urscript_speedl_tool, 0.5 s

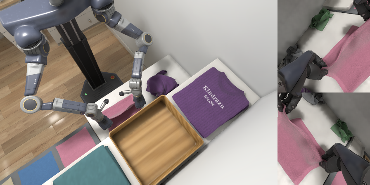R -228 1180 250, -22 96 18, 75 28 -59, 0, tips 17 40 124, 22 52 126, 4 47 125, -12 47 122, -28 49 109. L -20 1180 385, -10 96 26, -33 -28 90, 0, tips 16 -39 125, 22 -52 126, 5 -50 126, -12 -47 122, -27 -49 110. Base. Camera 1286, 0 93 37, 100 0 0

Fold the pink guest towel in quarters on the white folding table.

speedl(in_tool([-0.021, 0.086, 0.067, 0.19, 0.04, 0.10]), a=5) # right
rq_move(255) # right
set_thumb([0.000, 0.000, 0.000]) # right
set_index([0.000, 0.000, 0.000]) # right
set_middle([0.000, 0.000, 0.000]) # right
set_ring([0.000, 0.000, 0.000]) # right
set_little([0.000, 0.000, 0.000]) # right
speedl(in_tool([-0.020, -0.094, 0.066, -0.19, 0.02, -0.09]), a=5) # left
rq_move(255) # left
set_thumb([0.000, 0.000, 0.000]) # left
set_index([0.000, 0.000, 0.000]) # left
set_middle([0.000, 0.000, 0.000]) # left
set_ring([0.000, 0.000, 0.000]) # left
set_little([0.000, 0.000, 0.000]) # left
set_base([0.000, 0.000, 0.000])
